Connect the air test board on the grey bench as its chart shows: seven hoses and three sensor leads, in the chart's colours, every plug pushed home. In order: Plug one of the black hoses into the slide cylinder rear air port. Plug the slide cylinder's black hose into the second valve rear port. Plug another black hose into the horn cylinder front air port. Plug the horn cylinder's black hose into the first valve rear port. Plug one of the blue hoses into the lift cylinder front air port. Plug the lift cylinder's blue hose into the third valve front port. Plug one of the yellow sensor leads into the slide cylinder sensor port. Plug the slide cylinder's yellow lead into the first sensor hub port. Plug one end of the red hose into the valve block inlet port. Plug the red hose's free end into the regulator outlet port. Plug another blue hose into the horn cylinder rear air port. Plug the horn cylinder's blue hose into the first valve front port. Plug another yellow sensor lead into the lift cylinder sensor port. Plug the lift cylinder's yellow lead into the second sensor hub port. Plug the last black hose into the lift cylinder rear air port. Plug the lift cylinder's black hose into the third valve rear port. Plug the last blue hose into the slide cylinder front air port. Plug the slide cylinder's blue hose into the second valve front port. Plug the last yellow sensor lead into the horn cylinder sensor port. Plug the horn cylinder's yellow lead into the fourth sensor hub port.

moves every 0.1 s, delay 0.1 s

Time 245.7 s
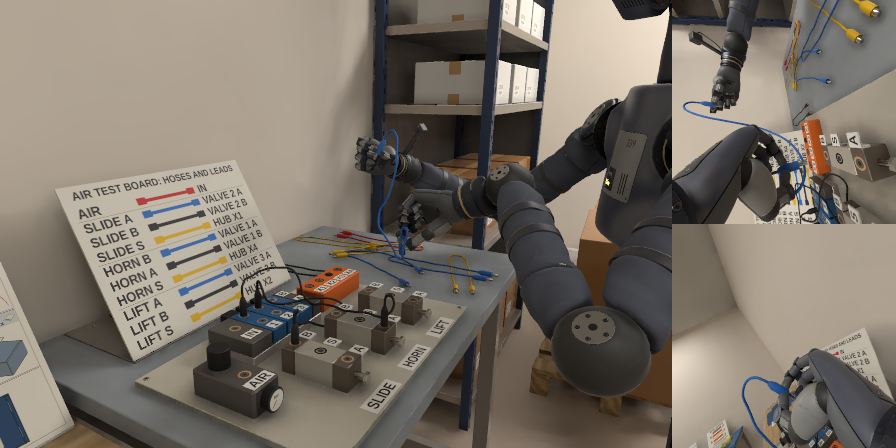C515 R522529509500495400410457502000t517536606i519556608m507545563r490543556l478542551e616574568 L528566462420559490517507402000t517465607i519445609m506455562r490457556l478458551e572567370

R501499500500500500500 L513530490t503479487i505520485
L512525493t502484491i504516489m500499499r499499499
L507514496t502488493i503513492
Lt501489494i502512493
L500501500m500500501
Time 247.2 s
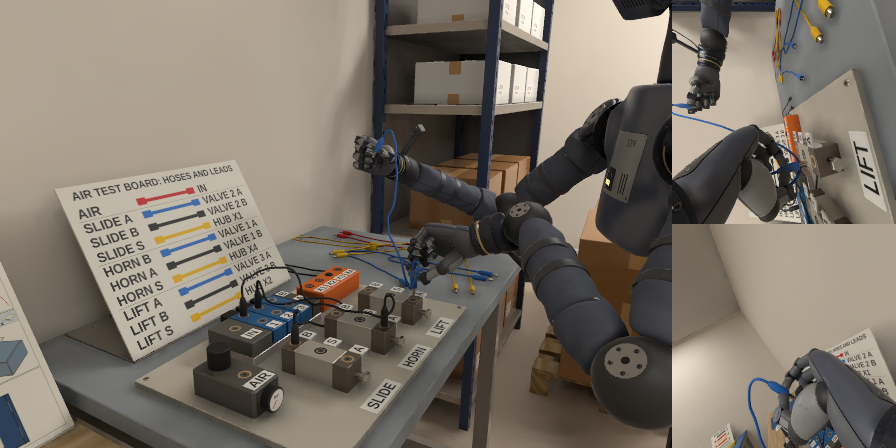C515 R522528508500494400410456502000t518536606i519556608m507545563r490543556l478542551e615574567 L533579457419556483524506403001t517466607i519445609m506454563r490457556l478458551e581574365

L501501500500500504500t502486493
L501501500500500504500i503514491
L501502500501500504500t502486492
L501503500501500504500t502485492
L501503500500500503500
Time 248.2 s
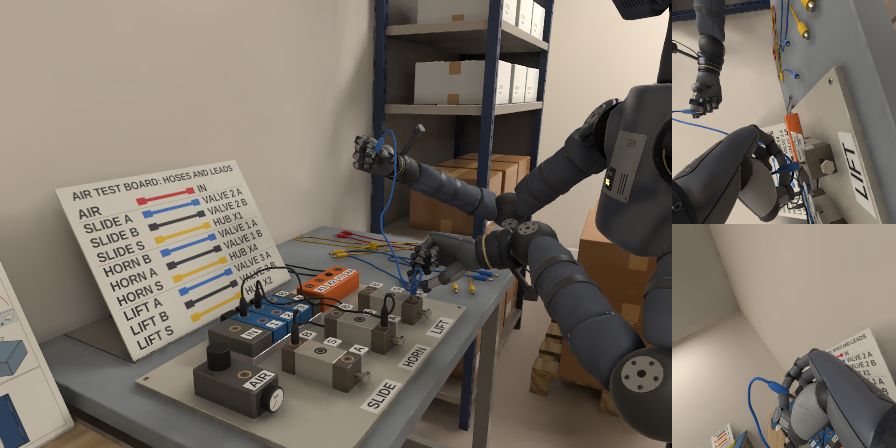C515 R522528508500494400410456502000t518536606i519556608m507545563r490543556l478542551e615574567 L534582457414548484523509403001t517466607i519445609m506454563r490457556l478458551e586576364

hold
hold
L500503500499500500500t503483490i504516489
L500506500t503481489i504518487
L500508499499500500500t504479487i505520485
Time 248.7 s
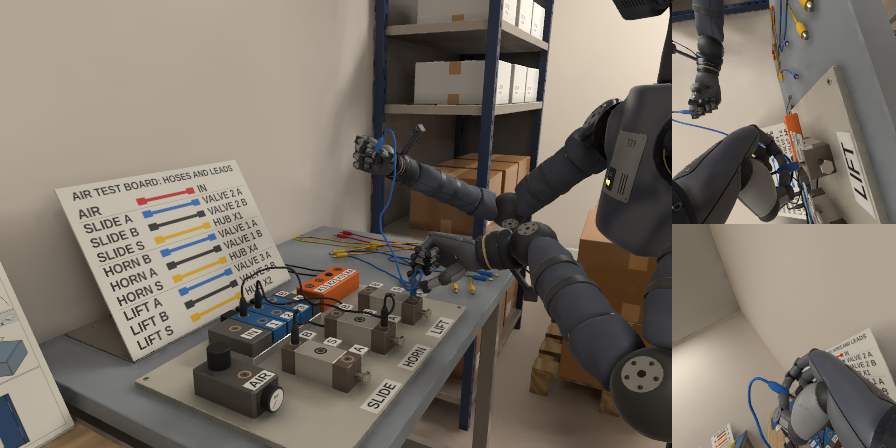C515 R522528508500494400410456502000t518536606i519556608m507545563r490543556l478542551e615574567 L533583457414547483523508403001t516465607i518445609m506454563r490457556l478458551e586576364

L500510499t504477486i505521484
Rt504518490i505480484 L500510498
L500512498
L500514497t505478486i505522483
L500515497
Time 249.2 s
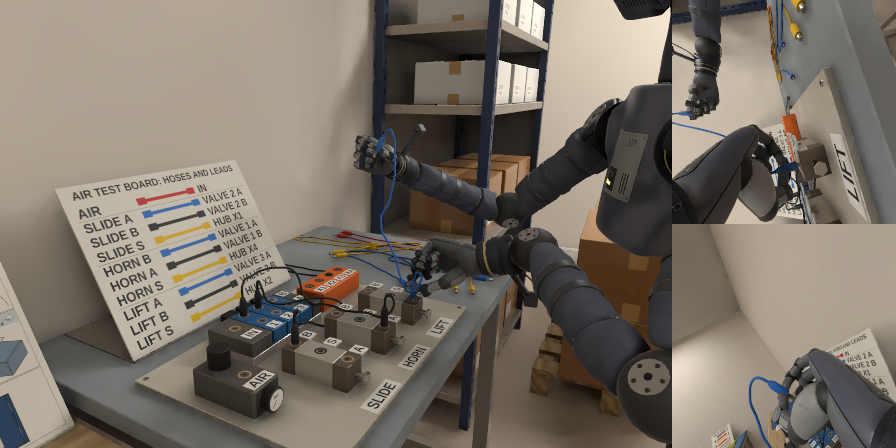C515 R522528508500494400410456502000t518536606i519556608m507545563r490543556l478542551e615574567 L534585457413546484523509403000t515465606i518444609m506454563r490457556l478458551e587577363

L500514497
hold
L500509497
hold
hold
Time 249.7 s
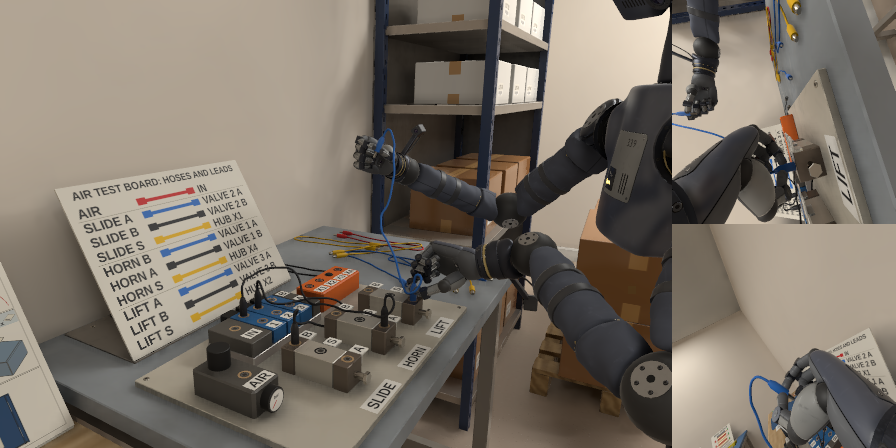C515 R522528508500494400410456502000t519536606i519555608m507545563r490543556l478542551e615574567 L534586457413547484523509403000t513464606i518444610m506454563r490457556l478458551e588577363

L500505497
L500502498
L500499500
L500497501e494498503
L500497501
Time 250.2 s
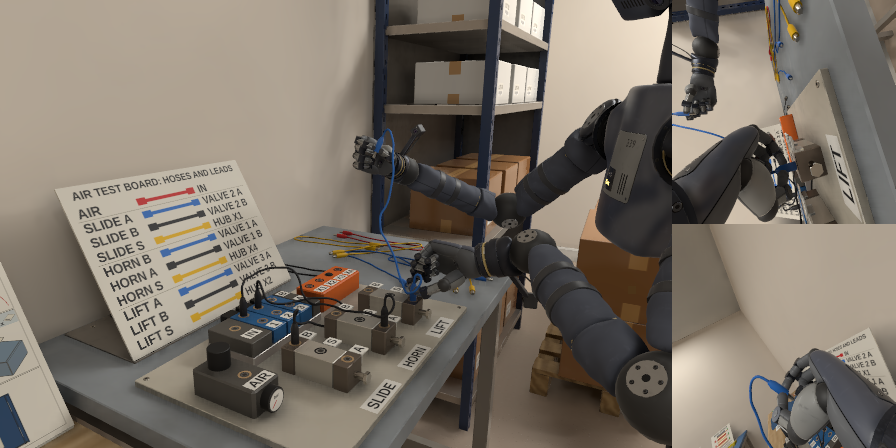C515 R522528508500494400410456502000t519536606i519555608m507545563r490543556l478542551e615574567 L534586457414548483523508403000t515464606i519444610m506454563r490457556l478458551e588577363

Lt505482489i504519486r500500499
Lt504486492i503516490m500500499l500500499
Lt503489494i502513492
hold
Ll501500500
L501499501
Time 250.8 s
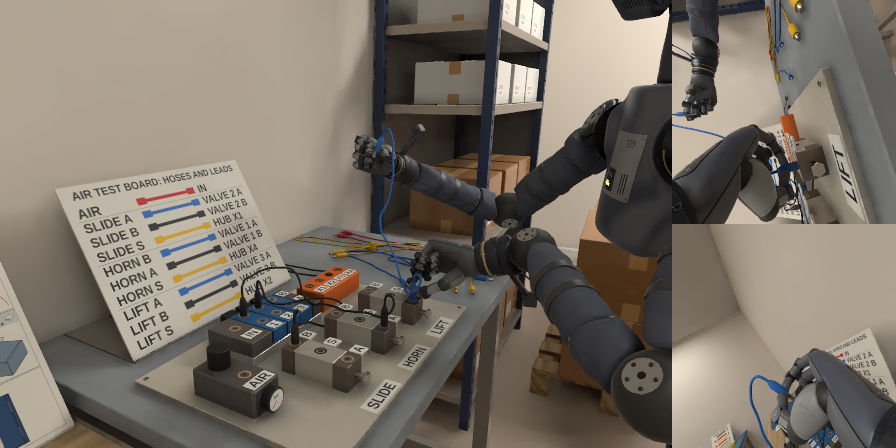C515 R522528508500494400410456502000t519536606i519555607m507545563r490543556l478542551e615574567 L533585457414547483523508403001t516465607i520445610m506454562r490457555l478458550e586577364

hold
hold
L501501501
L501503501m500501501r500500501l500500501
Lt502492496i500508493m500501504r500501502l501501503
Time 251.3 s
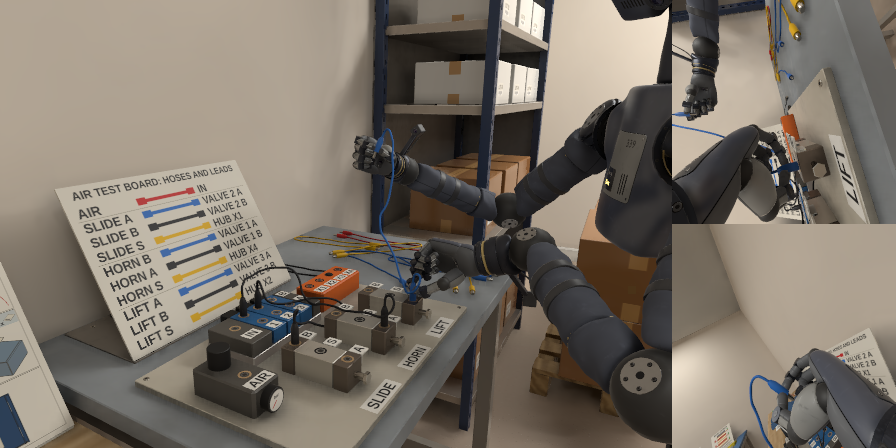C515 R521528508500494400410456502000t519535606i519555607m507545563r490543556l478542551e615574567 L533585457414547483523508403001t516465607i521445610m506454562r490457555l478458550e586577364

Rt502518490 Lt502500499i498499496m500502507r500501504
Lt502505500i498492498m500501507r500502508l501503506
L501502500t502507501i497490499m500501508r500501505l501502507
Lt502507501i498491500m500500506
Lt501503500i499496500r500500502l500500503
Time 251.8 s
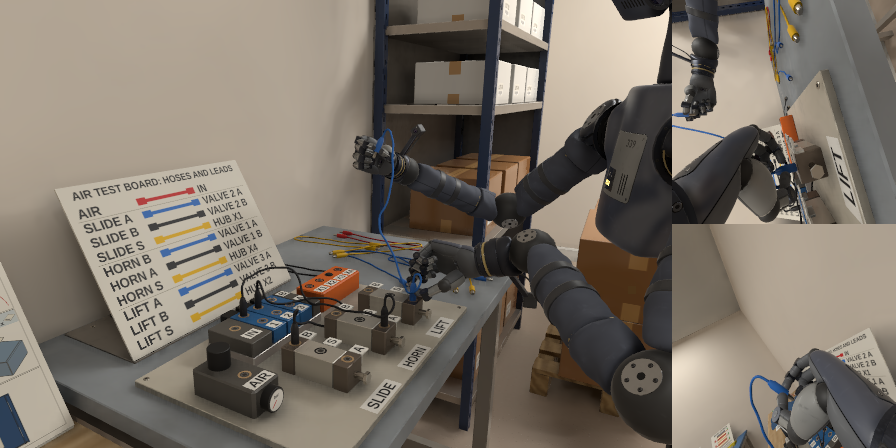C515 R522528508500494400410456502000t519535606i519555607m507545563r490543556l478542551e615574567 L534586457414548483523508403007t517469607i519438608m506457570r490459562l479461556e587577364

Lt500500499r500500502
L500499500500500499500i500501500r500500502
L504498501501500495500
L507496501502500491500r500501501
L508495502503500488500
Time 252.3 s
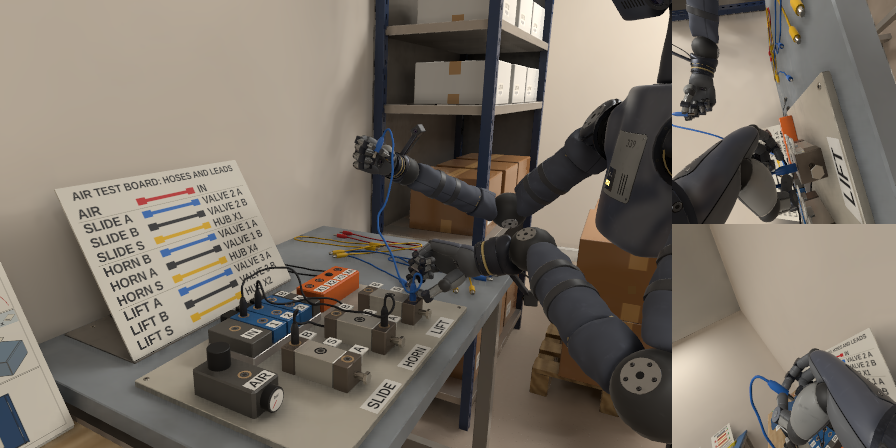C515 R522528508500494400410456502000t519535606i519555607m507545563r490543556l478542551e615574567 L534586458415550483524508403011t518472606i518435608m506457574r490459565l479461559e586577364

L509495502503500486500r500501501
L510492503503500485500
L510489504503500484500
L511479508503500483500
Rt501519489 L511470511503502484500t500501500i500499500
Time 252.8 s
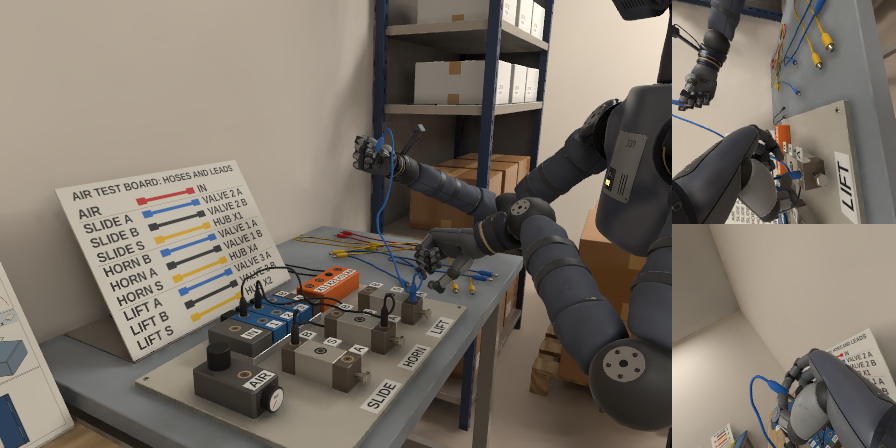C515 R522528508500494400410456502000t519535606i519555607m507545563r490543556l478542551e615574567 L540583459432572487525506403011t518472606i518435608m506457574r490460566l479461559e581575367

L506468512501508490500
L500472511498514497500
L496477509497516502500i500499500
L493481508498517504500
L492482508498517505500
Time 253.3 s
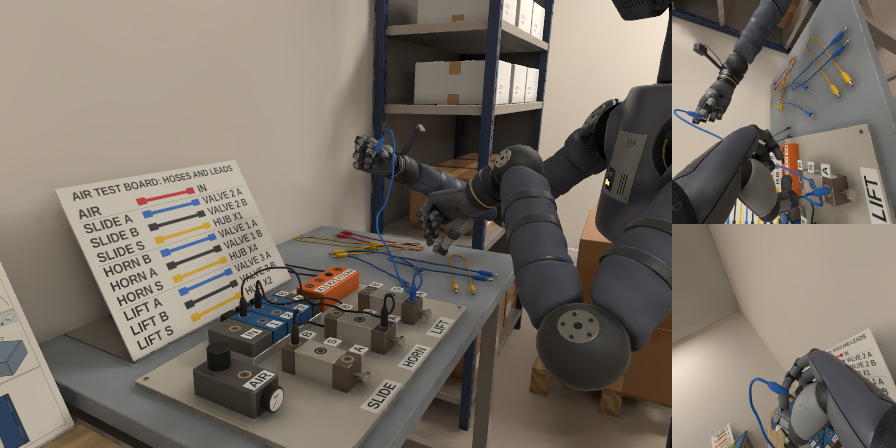C515 R522528508500494400410456502000t517535606i519555607m507545563r490543556l478542551e615574567 L543568465441580497508503400012t518472606i518434608m506456574r490460566l479461559e568567374

L492482508498517505500
L492482507498517505500
L492482507498517505500
L492482507498517506500
L492482508498517506500
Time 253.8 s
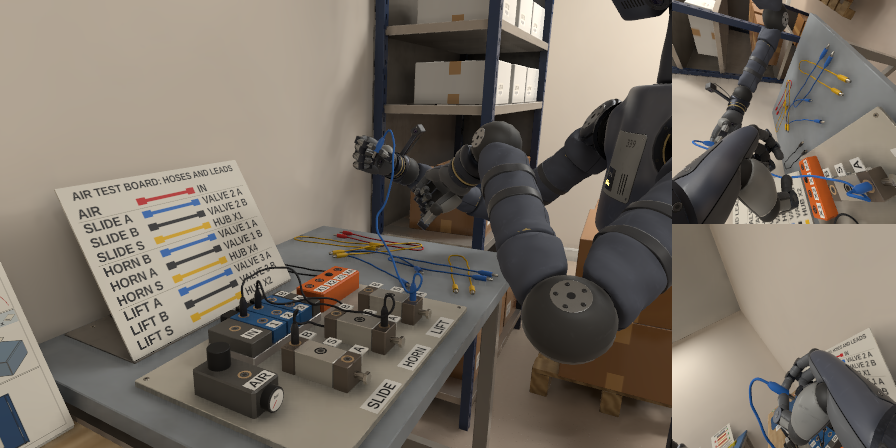C515 R522528508500494400410456502000t517535606i519555607m507545563r490543556l478542551e615574567 L538557470435575514476497403013t518472606i518433608m506456574r490460566l479461559e563558372

L492482508497517505500
L492482508497518505500
L492482508498518505500
L492482507498517505500
L491483507498517506500
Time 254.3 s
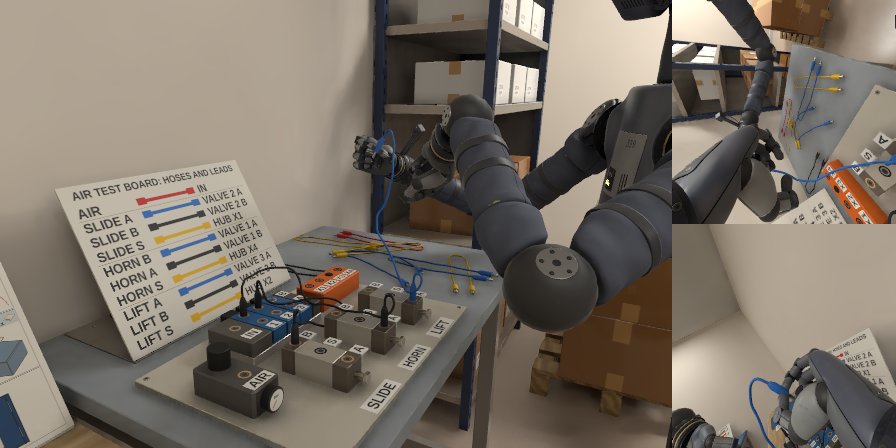C515 R522528508500494400410456502000t517535606i519555607m507545563r490543556l478542551e615574567 L534547476435569533445489417013t518472606i518433608m506456574r490460566l479461559e557550375

L491483508497517506500
L491483508497517505500
L491483508498517505500
L491484507498517506500
L491485507497517506500
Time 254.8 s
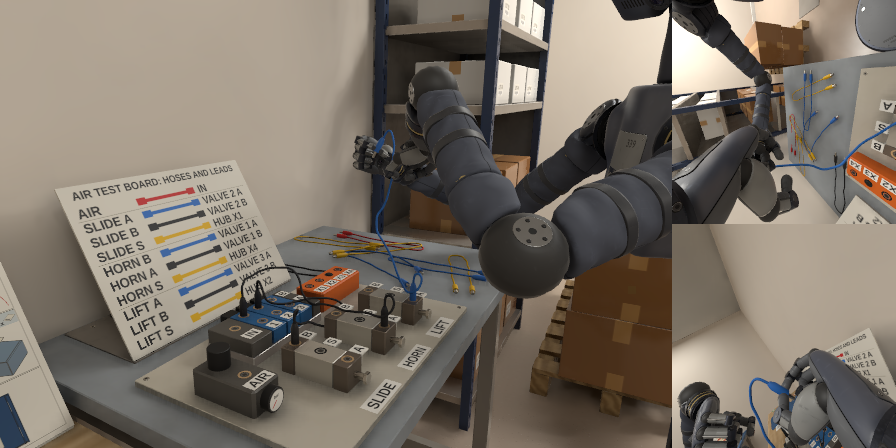C515 R522528508500494400410456502000t517535606i519555607m507545563r490543556l478542551e615574567 L529538481442564550423479440013t518472606i518433608m506456574r490460566l479461559e552543381

L491485508497517505500
L491486508497517505500
L491486508497517506500
L491485508497517506500
L490485508498516505500
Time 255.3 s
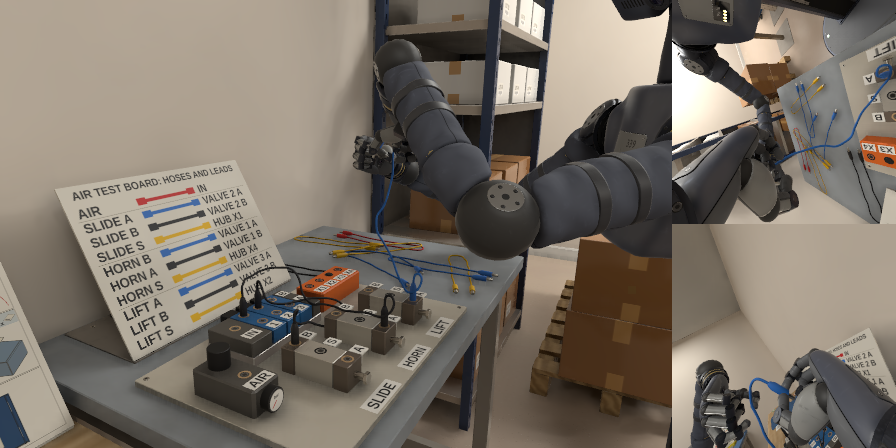C515 R522528508500494400410456502000t517536606i519555608m507545563r490543556l478542551e615574567 L524529485455562564411467469013t518472606i518433608m506456574r490460566l479461559e547535392

L490485509498516505500
L490485513497516506500
L492487519497515506500
L496492526498510503500e498474525
L499497529e499480519
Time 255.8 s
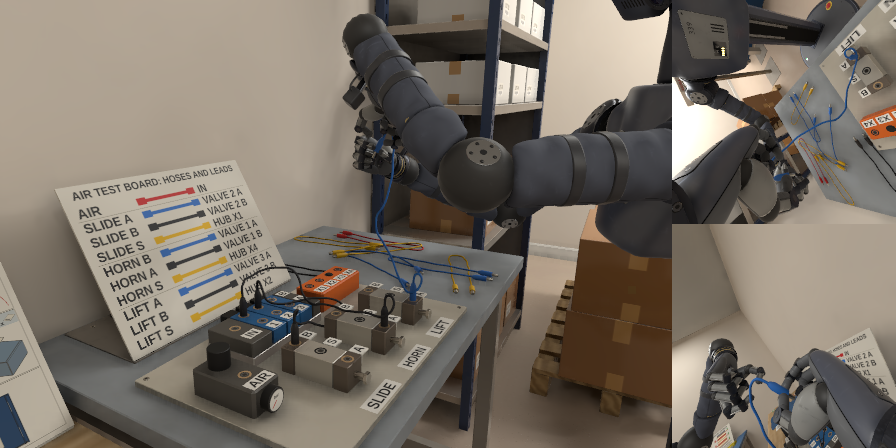C515 R522528508500494400410456502000t517536606i519555608m507545563r490543556l478542551e615574567 L520521493471561574410457500013t518472606i518433608m506456574r490460566l479461559e545524406

L500498518500500501500
hold
L500500499
hold
hold
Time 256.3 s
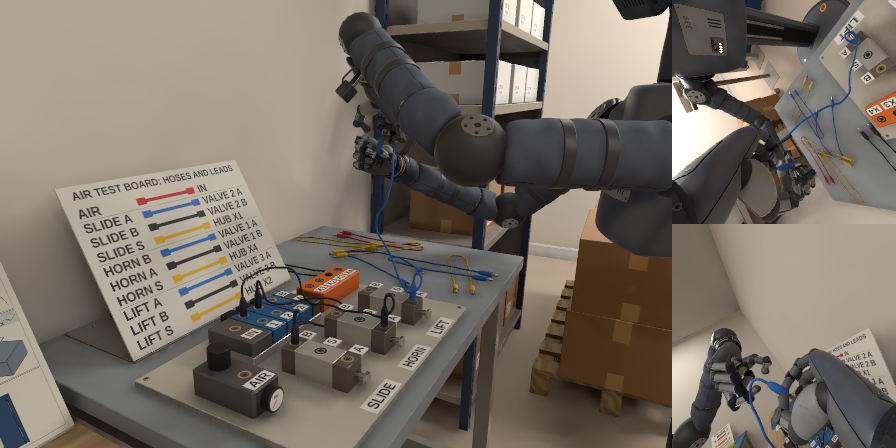C515 R522528508500494400410456502000t517536606i519555608m507545563r490543556l478542551e615574567 L520520501472561574410456503013t518472606i518433608m506456574r490460566l479461559e545518412

hold
L500501500
hold
hold
hold
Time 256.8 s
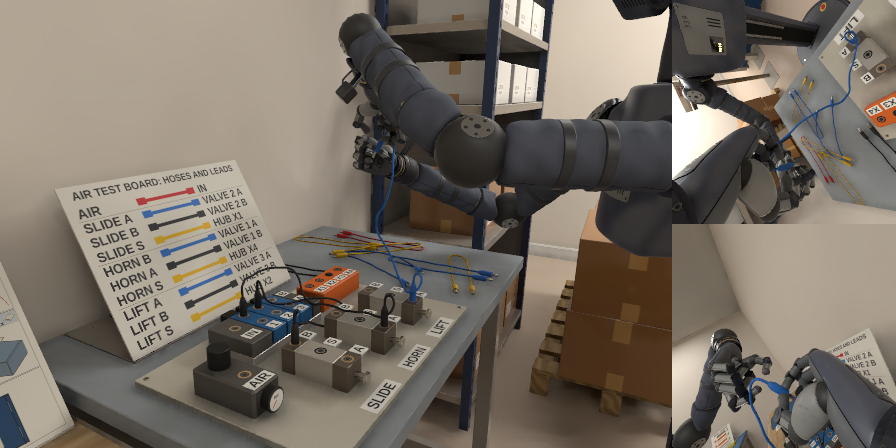C515 R522528508500494400410456502000t517536606i519555608m507545563r490543556l478542551e615574567 L520521501472561574410456503013t518472606i518433608m506456574r490460566l479461559e545518412

hold
hold
L505506506500500502500
L511511514500500503500
L512512520500500503500
L509510522500500503500
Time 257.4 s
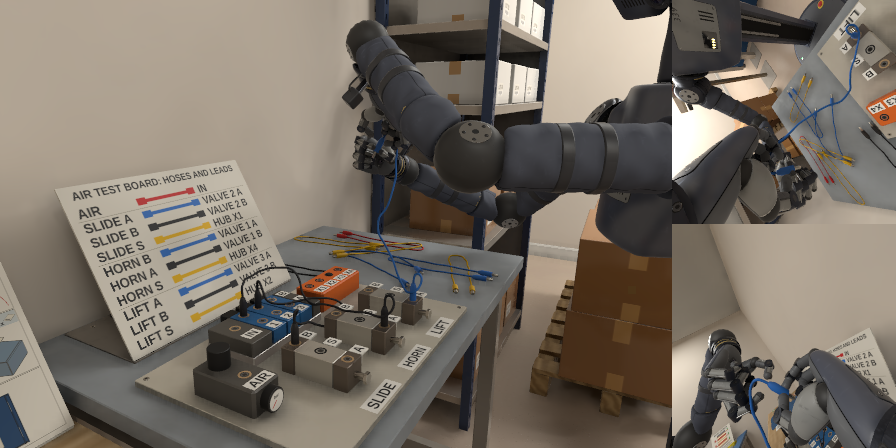C515 R522528508500494400410456502000t517536606i519555608m507545563r490543556l478542551e615574567 L522524505470561574412453503013t518472606i518433608m506456574r490460566l479461559e545520413

L505505521
L502501516
L501500508
hold
Rt504518490 L500500500
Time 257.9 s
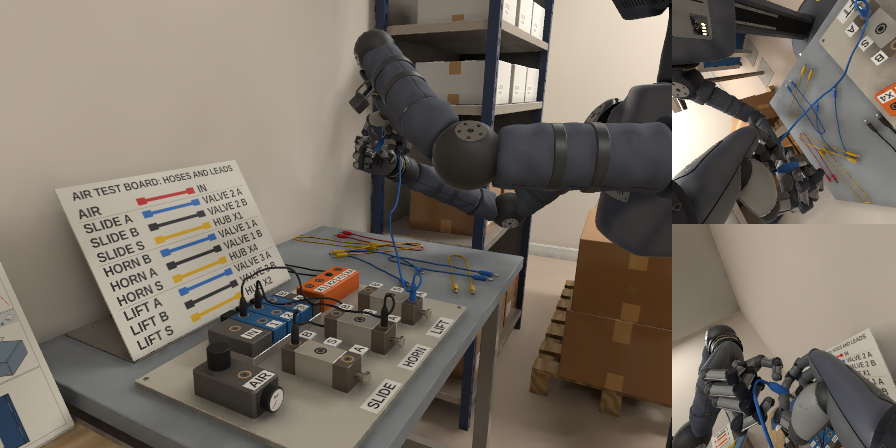C515 R522528508500494400410456502000t517536606i519555608m507545563r490543556l478542551e615574567 L524526513469560574412452503013t518472606i518433608m506456574r490460566l479461559e546520419

hold
hold
Lm499500501
hold
hold
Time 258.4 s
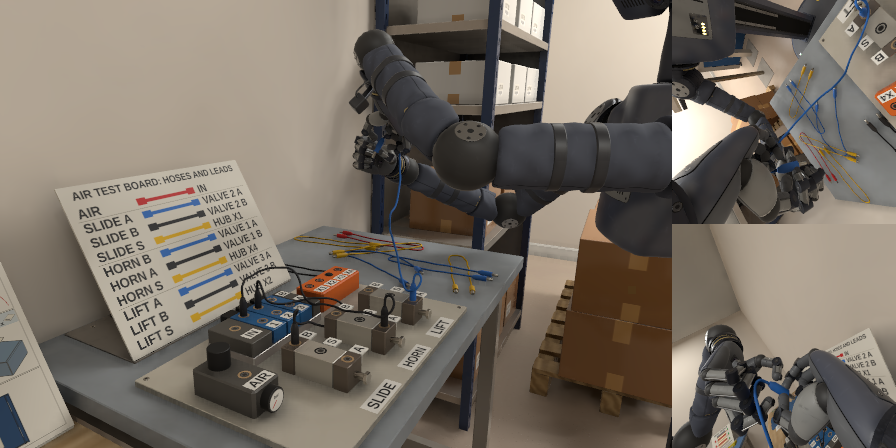C515 R522528508500494400410456502000t517536605i519555608m507545563r490543556l478542551e615574567 L524526513469560574412452503013t518472606i518433608m506457574r490460566l479461559e546520419

hold
hold
hold
Li499500500m501500500
hold
hold
Lm500499501
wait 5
Lm500500499
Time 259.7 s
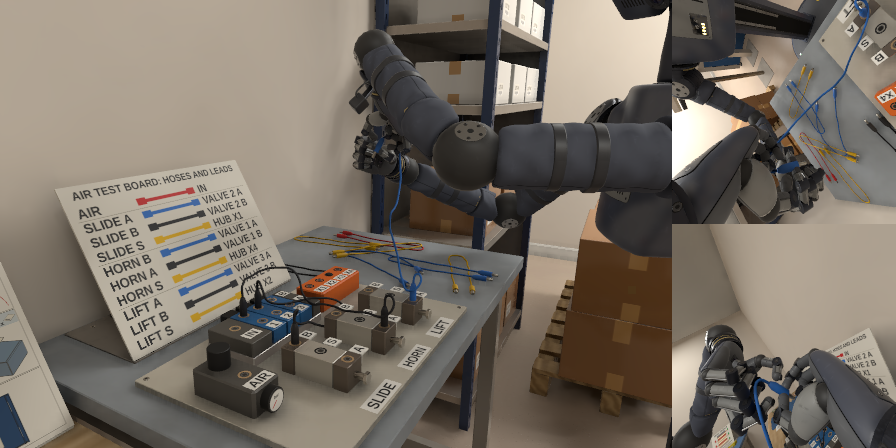C515 R522528508500494400410456502000t517536605i519556608m507545563r490543556l478542551e615574567 L524526513469560574412452503013t518472606i517433608m506456575r490460566l479461559e546521419

hold
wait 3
Lm499501501
hold
hold
hold
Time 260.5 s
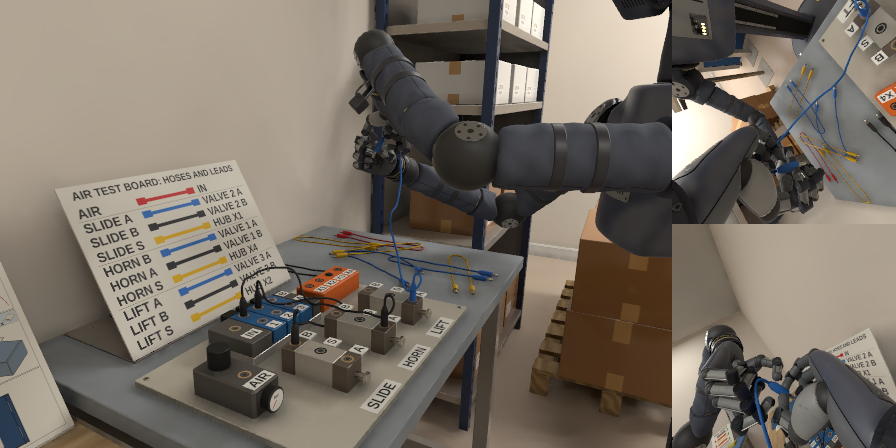C515 R522528508500494400410456502000t517536605i519555608m507545563r490543556l478542551e615574567 L524526513469560574412452503012t518472606i517433608m506457574r490460566l479461559e546521419

hold
Lm500499500
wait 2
Lm501500500
Li500501500
hold
Rt504518491i505480483 Lm500500501
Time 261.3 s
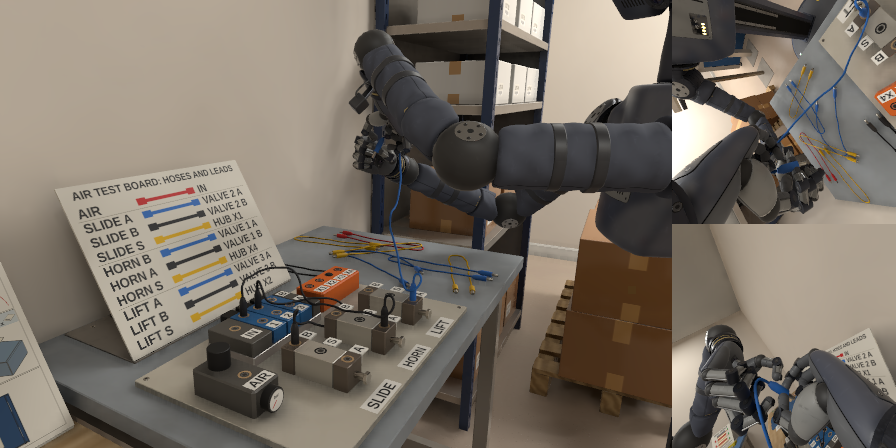C515 R522528508500494400410456502000t517536605i519555608m507545563r490543556l478542551e615574567 L524526513469560574412452503012t518472606i517434608m507457574r490460566l479461559e546521419

hold
Li500499500
hold
hold
Lm500499500
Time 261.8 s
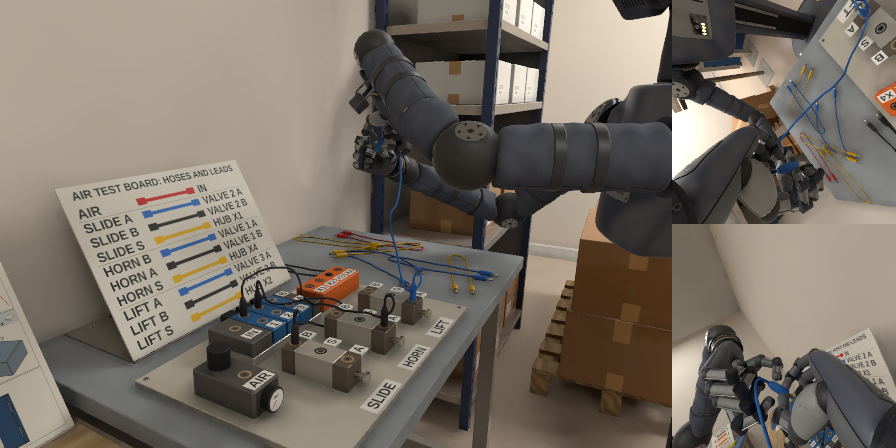C515 R522528508500494400410456502000t518535606i519555608m507545563r490543556l478542551e615574567 L524526513469560574412452503013t518472606i517433608m506457575r490460566l479461559e546521419

hold
Lt500495500i501505500
hold
Li500505500m500501500
Li500505500
Lt500503500i500505500
